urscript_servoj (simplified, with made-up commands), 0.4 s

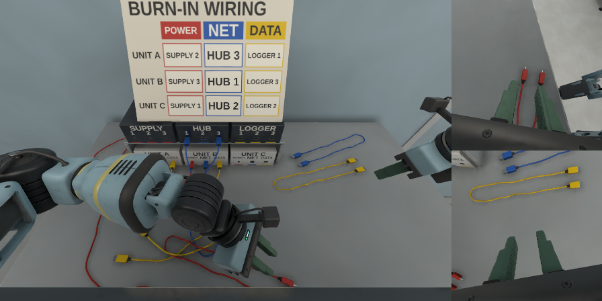R joints 96 84 -69 129 84 -78 25, 414 -366 199, 31 11 -94, 34 -94 0, 28. L joints 91 22 -92 126 76 -52 -10, 256 -86 111, -24 -62 -75, -93 36 0, 25. Torso joints 452. Base. Head 0 48. Camera 165 0 545, 67 0 -74, 0 -100 0
right: servoj([1.6749, 1.4692, -1.2032, 2.2471, 1.4723, -1.3679, 0.4402])
right: rq_move(190)
left: servoj([1.5930, 0.3820, -1.6018, 2.1905, 1.3335, -0.9078, -0.1786])
left: rq_move(197)
set_torso([0.452])
set_base([0.000, 0.000, 0.0000])
set_head([0.0006, 0.8371])

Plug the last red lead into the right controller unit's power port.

right: servoj([1.6684, 1.5140, -1.2003, 2.2295, 1.4982, -1.3600, 0.3748])
left: servoj([1.5002, 0.3011, -1.6925, 2.0767, 1.2068, -0.8430, -0.1883])
